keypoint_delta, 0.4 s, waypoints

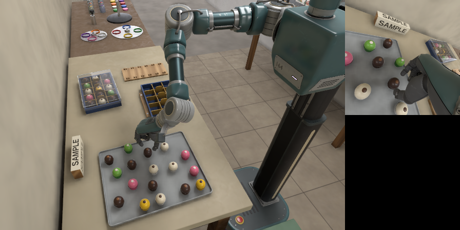R -86 651 536, -2 100 0, -94 -2 35, 21, tips 15 22 124, 15 72 125, 6 43 75, -10 40 66, -21 39 59. Base. Camera 1559, 0 68 73, 100 0 0

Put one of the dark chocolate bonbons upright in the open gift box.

R498520497496499503505499499t500502500i500497500m500501499r500500500l500500500 B500500500
